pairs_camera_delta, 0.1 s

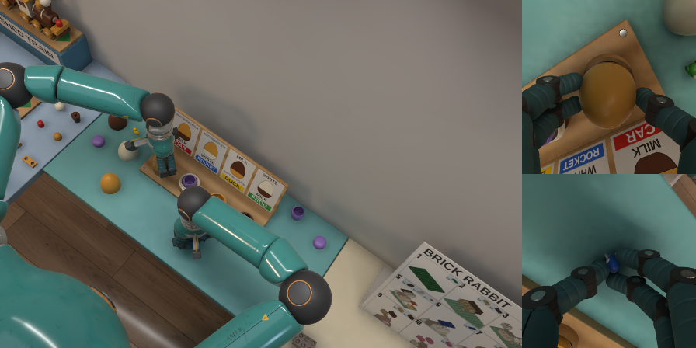R -166 163 1237, -13 44 89, -97 11 -20, 0, tips 0 -8 146, 12 14 147, -12 4 145. L -250 -36 1281, -13 43 89, -34 -86 37, 43, tips 0 30 145, 12 -30 146, -12 -30 146. Base. Camera 1216, 13 -43 -89

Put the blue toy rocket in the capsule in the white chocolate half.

R: position x=+0 y=-1 z=-2 thumb thumb_x=+0 thumb_y=+5 thumb_z=-2 index index_x=+0 index_y=-7 index_z=-2 middle middle_x=+0 middle_y=+0 middle_z=+0 | L: position x=-1 y=+1 z=+3 rotation rx=-0.1 ry=-0.2 rz=+0.1 grip=-15 thumb thumb_x=+0 thumb_y=-6 thumb_z=-1 index index_x=+0 index_y=+4 index_z=+0 middle middle_x=+0 middle_y=+4 middle_z=+0 | base forward=+0 left=+0 turn_left=+0.0
